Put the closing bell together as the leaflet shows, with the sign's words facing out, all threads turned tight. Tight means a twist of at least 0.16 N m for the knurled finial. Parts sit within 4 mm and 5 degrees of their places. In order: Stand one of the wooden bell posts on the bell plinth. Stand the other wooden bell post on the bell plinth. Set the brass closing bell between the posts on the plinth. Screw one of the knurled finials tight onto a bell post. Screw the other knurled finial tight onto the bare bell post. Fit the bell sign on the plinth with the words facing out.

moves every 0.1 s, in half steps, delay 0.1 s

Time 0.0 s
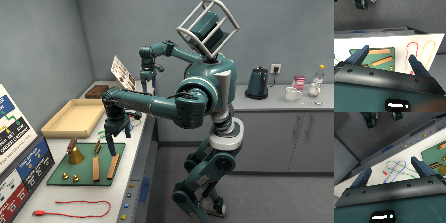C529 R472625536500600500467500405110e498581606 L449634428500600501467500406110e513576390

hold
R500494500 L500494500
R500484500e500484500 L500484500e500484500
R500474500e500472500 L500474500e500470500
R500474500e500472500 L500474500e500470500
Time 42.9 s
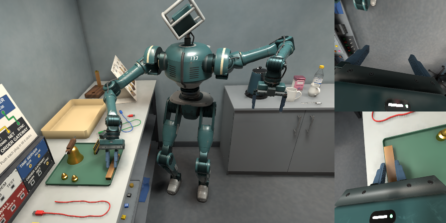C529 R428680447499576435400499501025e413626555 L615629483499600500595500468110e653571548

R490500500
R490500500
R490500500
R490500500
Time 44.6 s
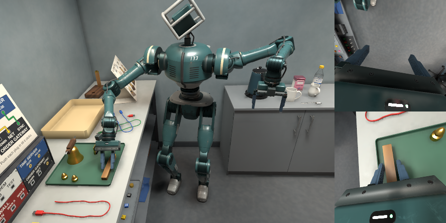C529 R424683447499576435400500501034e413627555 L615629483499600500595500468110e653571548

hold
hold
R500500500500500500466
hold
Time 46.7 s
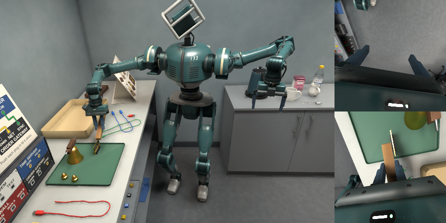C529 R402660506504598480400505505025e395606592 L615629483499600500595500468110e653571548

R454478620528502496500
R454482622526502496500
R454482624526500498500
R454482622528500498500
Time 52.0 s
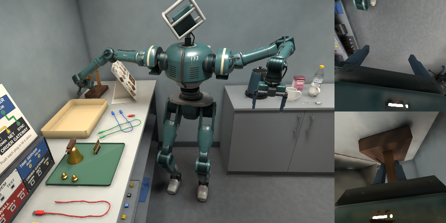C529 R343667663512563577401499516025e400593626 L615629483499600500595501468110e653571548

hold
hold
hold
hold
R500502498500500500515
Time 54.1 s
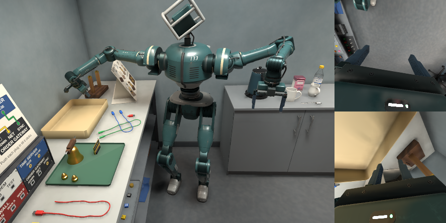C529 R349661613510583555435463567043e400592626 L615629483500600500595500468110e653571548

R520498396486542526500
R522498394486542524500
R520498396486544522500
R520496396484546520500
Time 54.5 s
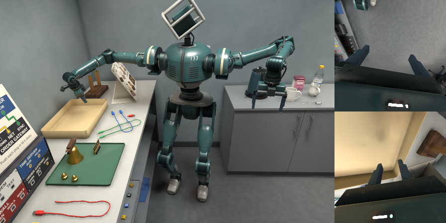C529 R353660590509590543468462587043e398595621 L615629483500600500595500468110e653571548

R522496394484546520500
R522496394486546518500
R520496394486546516500
R520494392486548514500
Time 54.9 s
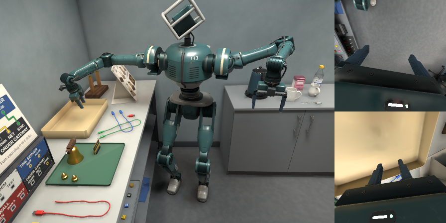C529 R358659567508595529505470595043e396599612 L615629483499600500595500468110e653571548

R520494394486546514500e492510452
R520494394484546512500
R520492394484548510500
R522494394486548508500
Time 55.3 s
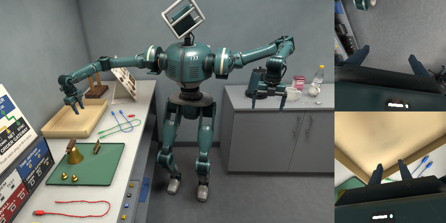C529 R362658543507599515541483590043e395602601 L615629483499600500595500468110e653571548

R522492392484548506500
R522492392484548504500
R520492394484546504500
R522492392484548502500
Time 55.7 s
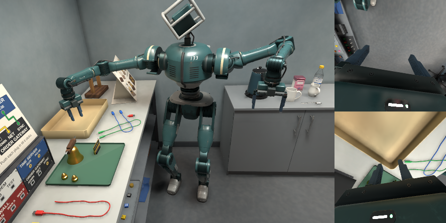C529 R366656519505600501571495570043e395605587 L615629483500600500595500468110e653571548

R522490392484548500500
R520490392484546498500e518500432
R520492392484546498500e522498430
R522492392484548496500e526496426
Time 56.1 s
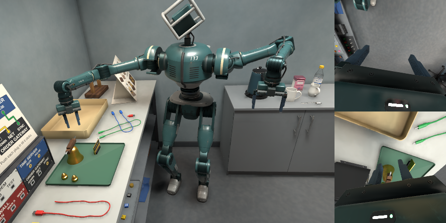C529 R371654495504599487591502541043e399605571 L615629483500600500595500468110e653571548

R522494394484546494500e532496426
R520500404486538494500e538502428
R518504418488528496500e536498434
R512510440492518498500e532496448
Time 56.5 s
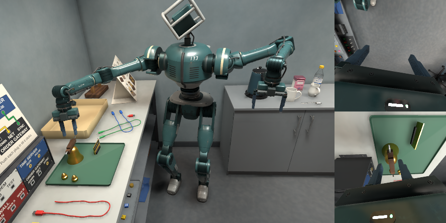C529 R375654474503597476599500513043e407605554 L615629483500600500595500468110e653571548

R506512466496508500500e524502464
R504514484e514504480
R502510494500500500500
hold
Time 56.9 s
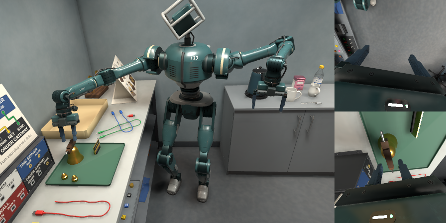C529 R376657469502597474600500509043e411605549 L615629483500600500595500468110e653571548

R500500500
hold
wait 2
R498502500
R498506502500502500500
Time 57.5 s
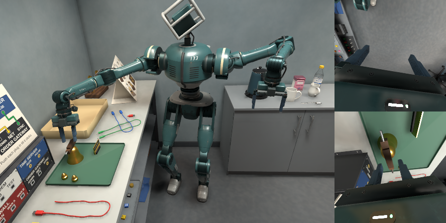C529 R376657469502597474600500509043e411605549 L615629483499600500595500468110e653571548

R498510502
R496512502
R498510502500502502500
R498510502
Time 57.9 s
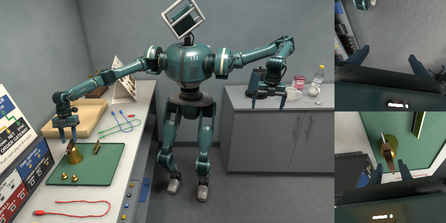C529 R375659469502597474600500508043e410606550 L615629483499600500595500468110e653571548

R498512502
R500512500
R502510500
R500510500
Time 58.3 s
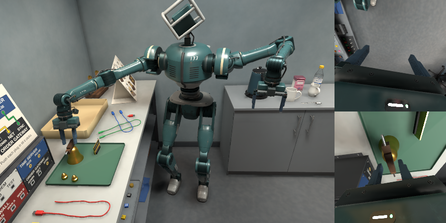C529 R375661469501597474600501507043e410607550 L615629483499600500595500468110e653571548

R500512500
R500512498
R500510500
R500510500
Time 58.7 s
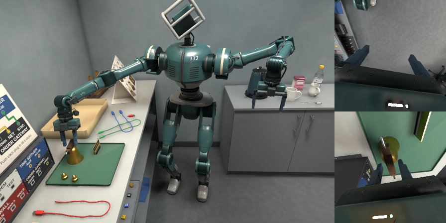C529 R375664469501597474600501507043e411608549 L615629483499600500595500468110e653571548

R500510500
R500506500
hold
R500498500500500500460
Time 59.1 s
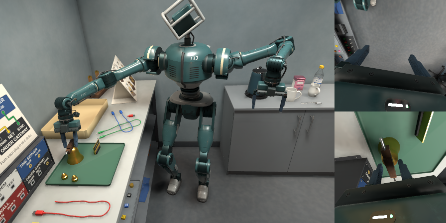C529 R375665469501597474600501507043e411609549 L615629483499600500595500468110e653571548

R500500500500500500460
R500500500500500500461
hold
hold
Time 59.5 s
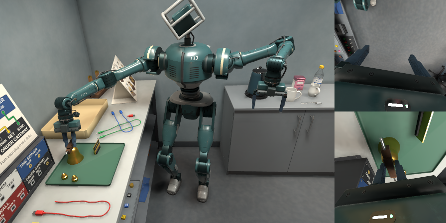C529 R375665469501597474600501507018e411609549 L615629483499600500595500468110e653571548

hold
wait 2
R498478502
R498456508
R498432528
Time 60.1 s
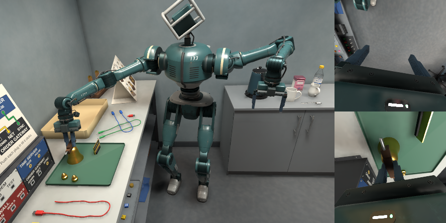C529 R375663470501597475600501507018e410607551 L615629483500600500595500468110e653571548

R496420556500498500500
R492424582502490502500
R492432598502480504500
R492440604504466506500
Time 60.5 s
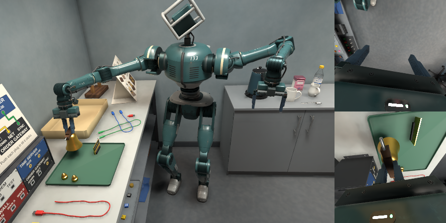C529 R374648483501597476599503512018e399603570 L615629483499600500595500468110e653571548

R492448604506456508500
R490454604508452510500
R490458604508450510500
R492460602508448510500
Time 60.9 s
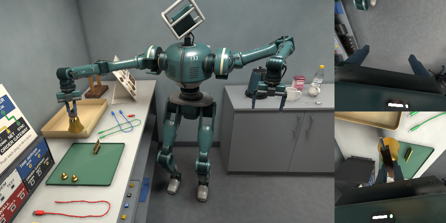C529 R372637506501598481590507543018e395600588 L615629483499600500595500468110e653571548

R492464600508446508500
R492466600508446506500
R490468600508446506500
R492470598508446506500
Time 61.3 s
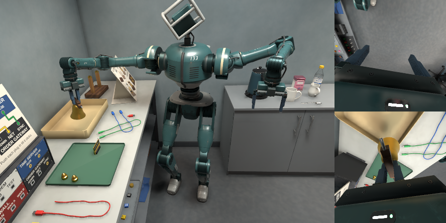C529 R370630528502599488566508575018e395597604 L615629483499600500595500468110e653571548

R492470598508444506500
R490472598508444504500
R490472598508446502500
R492474598508446502500
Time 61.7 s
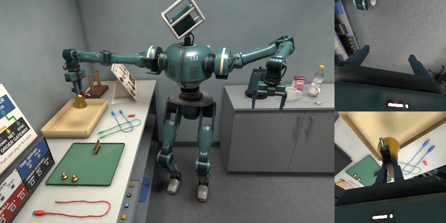C529 R369625550502600496529503596018e397594618 L615629483499600500595500468110e653571548

R492476598508446502500
R490478598508446500500e520496554
R490478600508444498500e524492552
R492478600508446498500e528480554
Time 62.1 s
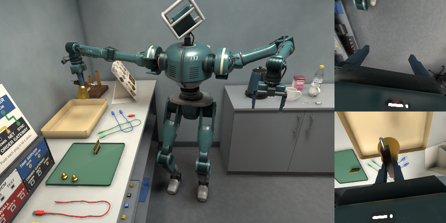C529 R367620571503600503488497599018e403592631 L615629483500600500595500468110e653571548

R492480598508446498500e534468556
R492480600508446496500e540458556
R490482600508446496500e546444552
R490482602508446496500e552436548
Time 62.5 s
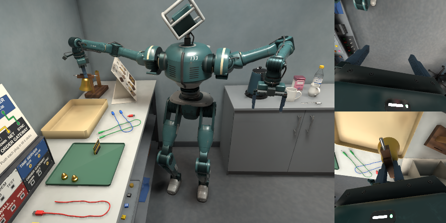C529 R365616594503599511449492586018e412583643 L615629483500600500595500468110e653571548

R492482600508448494500e554436540
R492484602508450492500e554432530
R490486606508448492500e554432522
R488486610508450492500e550442514
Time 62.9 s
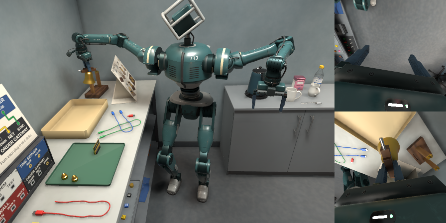C529 R363613616504598518419492559018e424569650 L615629483500600500595500468110e653571548

R488488612508452492500e540466514
R490492612508454492500
R490498614506458492500
R490504618504470492500
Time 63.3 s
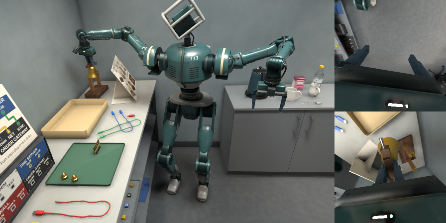C529 R361612641503597525404496526018e431565654 L615629483499600500595500468110e653571548

R488512620504482496500
R488530612
R492548594
R496560554
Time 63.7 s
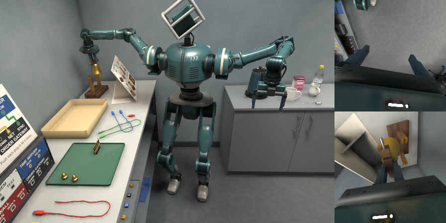C529 R359617667503596527401499515018e433570657 L615629483499600500595500468110e653571548

R498564518
R498564500e496532510
R500558496
R500542496
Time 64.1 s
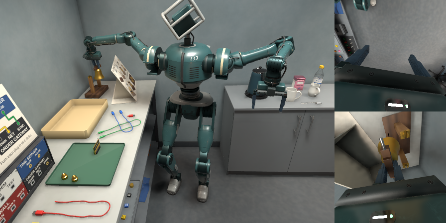C529 R358632671503596527401499515018e432576660 L615629483499600500595500468110e653571548

R500526498
R500512498
hold
hold
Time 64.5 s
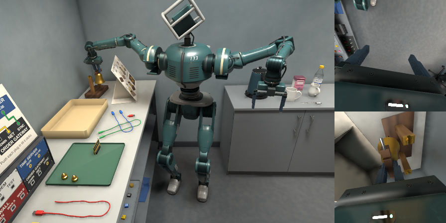C529 R358637671503596527401499515018e432578660 L615629483500600500595500468110e653571548

hold
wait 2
R490494506
R476488514
R460484520502500498500
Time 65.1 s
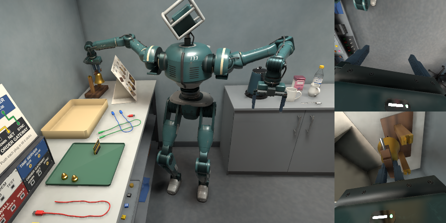C529 R356636673503596527401499515018e429578658 L615629483499600500595500468110e653571548

R452482524
R456494522
R466506518500500500500
R480512512
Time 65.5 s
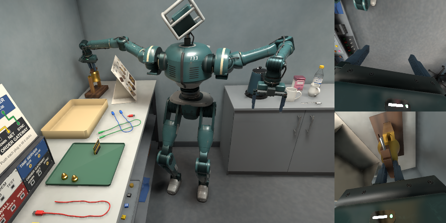C529 R347636678505596527401501515018e418582650 L615629483499600500595500468110e653571548

R494512504
R500506500
hold
hold
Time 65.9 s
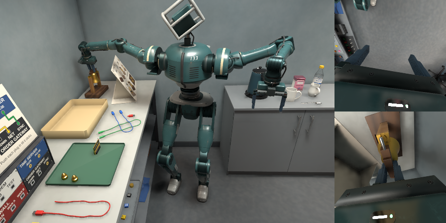C529 R346638678505596527401500515018e417583650 L615629483500600500595500468110e653571548

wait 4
R502496500
hold
hold
hold
R500498500
R500502502
R500506502
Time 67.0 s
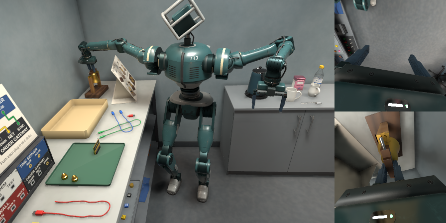C529 R346639678505596527401500515018e417583650 L615629483500600500595500468110e653571548

R500506500
R502504500502500500500
R502502498
R500500500
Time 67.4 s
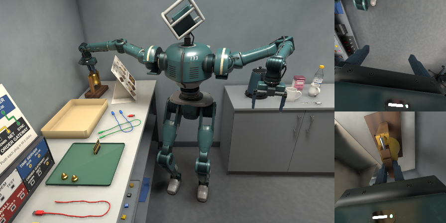C529 R346640679505596528401500515018e417584650 L615629483500600500595500468110e653571548

R500502500
R500504500
R502502498
R502502498
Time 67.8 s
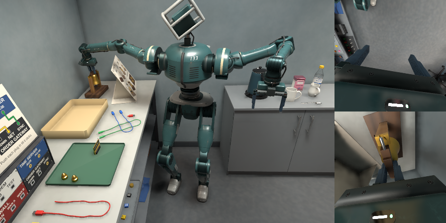C529 R346642679505596528401500515018e417584650 L615629483500600500595500468110e653571548

R502502500
R500504500
R500504500
R500504498
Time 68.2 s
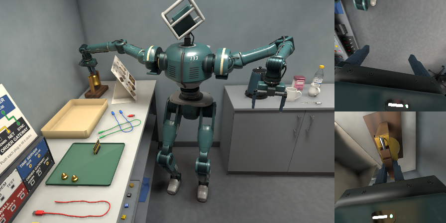C529 R346643679505596528401500515018e417585650 L615629483500600500595500468110e653571548

R500506498
R500506500
R502506500
R502506500
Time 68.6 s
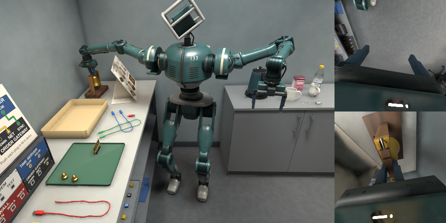C529 R346645679505596528401500515018e417586650 L615629483500600500595500468110e653571548

R500496500
hold
hold
R502496498
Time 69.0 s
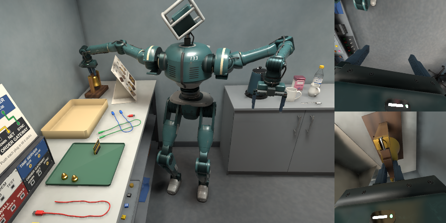C529 R346645679505596528401500515018e417586650 L615629483500600500595500468110e653571548

hold
hold
R500500500500500500513
hold
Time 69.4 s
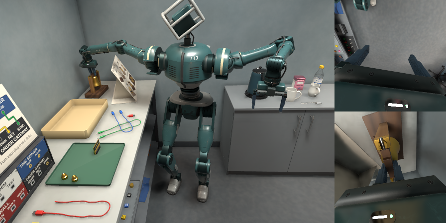C529 R346645679505596528401500515023e417586650 L615629483500600500595500468110e653571548

R500500498
hold
hold
R500484500
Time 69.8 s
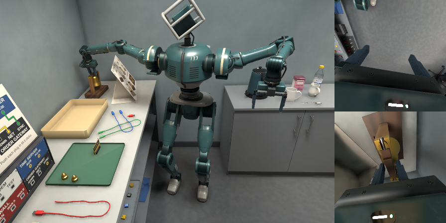C529 R346645679505596528401500515031e417586650 L615629483499600500595500468110e653571548

R500464500
R504452486498498500500
R506448468496496500519
R512462436496492498500
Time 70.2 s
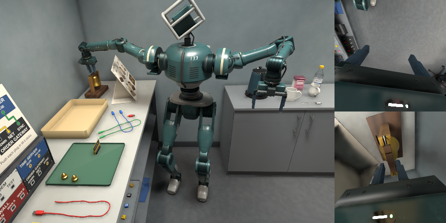C529 R346636675504596527401500514035e419581650 L615629483500600500595500468110e653571548

R518484402494486496500
R522502384492486496500e518492514
R524512378492486498500
R522518376492486498500
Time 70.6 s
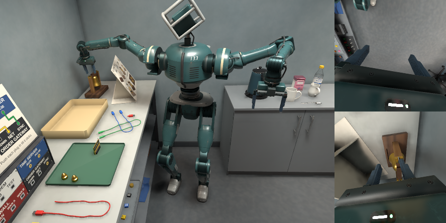C529 R351635651503597523400503503050e423577653 L615629483500600500595500468110e653571548

R522520376492488498500
R522522376492488498500
R522522378494488496500e478512482
R522524378494490498500e470518476
